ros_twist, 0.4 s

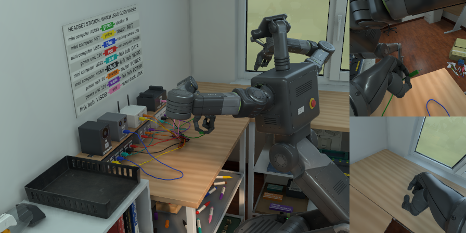R 397 -336 267, 35 21 -91, 52 -85 1, 6, tips 18 32 107, 18 63 107, 7 44 74, -10 40 66, -21 39 59. L 217 337 180, -11 43 -89, 92 38 7, 0, tips 16 -40 107, 19 -53 109, 6 -45 63, -10 -44 56, -22 -42 51. Base. Camera -786 1531 907, 65 -66 -38, -73 -68 -6

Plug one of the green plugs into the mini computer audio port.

right_twist: {linear: {x: 0.000, y: 0.000, z: 0.000}, angular: {x: 0.00, y: 0.00, z: 0.00}}
right_gripper: {position: 0.006}
right_thumb: {thumb_x: 0.000, thumb_y: 0.000, thumb_z: 0.000}
right_index: {index_x: 0.000, index_y: 0.000, index_z: 0.000}
right_middle: {middle_x: 0.000, middle_y: 0.000, middle_z: 0.000}
right_ring: {ring_x: 0.000, ring_y: 0.000, ring_z: 0.000}
right_little: {little_x: 0.000, little_y: 0.000, little_z: 0.000}
left_twist: {linear: {x: -0.015, y: -0.043, z: 0.111}, angular: {x: 0.05, y: 0.09, z: 0.67}}
left_gripper: {position: 0.000}
left_thumb: {thumb_x: -0.005, thumb_y: 0.025, thumb_z: 0.030}
left_index: {index_x: -0.006, index_y: -0.019, index_z: 0.030}
left_middle: {middle_x: 0.000, middle_y: -0.001, middle_z: -0.004}
left_ring: {ring_x: 0.000, ring_y: -0.001, ring_z: -0.003}
left_little: {little_x: -0.001, little_y: -0.001, little_z: -0.004}
cmd_vel: {linear: {x: 0.000, y: 0.000}, angular: {z: 0.000}}
